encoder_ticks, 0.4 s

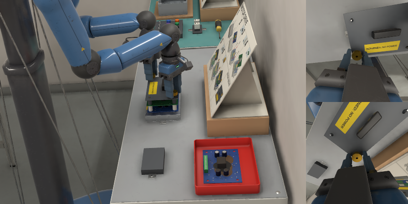R joints -38 8 89 0 -98 -108, 400 37 108, -1 0 -100, 56 83 0, 36. L joints -9 -21 118 0 -97 -8, 304 183 108, 0 0 -100, -28 -96 0, 36. Torso joints 816. Base. Camera 568 -1592 987, -13 86 -49, 99 10 -9
1614,2143,3064,2050,933,820,36,1951,1813,3391,2045,939,1961,36,816,0,0,2048

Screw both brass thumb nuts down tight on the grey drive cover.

1613,2141,3067,2049,935,307,0,1952,1812,3393,2047,941,2474,0,816,0,0,2048
